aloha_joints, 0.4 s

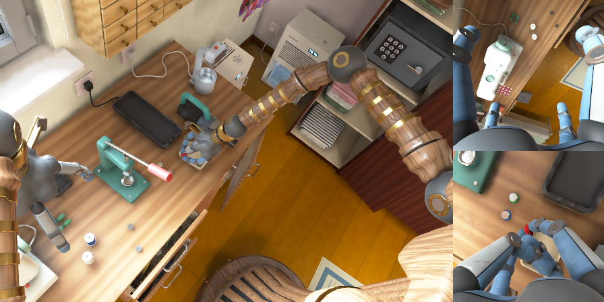R joints 16 89 -142 88 33 -12 -137, 727 12 70, 32 43 -84, -2 -89 -46, 0, tips 0 34 117, 13 1 180, 0 -2 145, -14 -1 180. L joints 76 103 -79 97 104 -98 114, 622 526 569, 0 0 -100, 0 -100 0, 195, tips 0 110 179, 110 0 179, 0 -110 179, -110 0 179. Torso joints 461. Camera 290 493 1338, 24 -43 -87, -60 -77 22
[1.321, 1.794, -1.387, 1.700, 1.817, -1.718, 1.990, 1.00, 0.000, 0.110, 0.179, 0.110, 0.000, 0.179, 0.000, -0.110, 0.179, -0.110, 0.000, 0.179, 0.278, 1.554, -2.485, 1.540, 0.576, -0.210, -2.399, 0.00, 0.000, 0.034, 0.117, 0.013, 0.001, 0.180, 0.000, -0.002, 0.145, -0.014, -0.001, 0.180, 0.461]

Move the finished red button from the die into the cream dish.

[1.321, 1.793, -1.388, 1.700, 1.816, -1.717, 1.990, 1.00, 0.000, 0.110, 0.179, 0.110, 0.000, 0.179, 0.000, -0.110, 0.179, -0.110, 0.000, 0.179, 0.268, 1.558, -2.545, 1.524, 0.742, -0.244, -2.657, 0.00, 0.000, 0.033, 0.119, 0.009, 0.001, 0.177, 0.000, -0.003, 0.144, -0.010, -0.001, 0.178, 0.462]
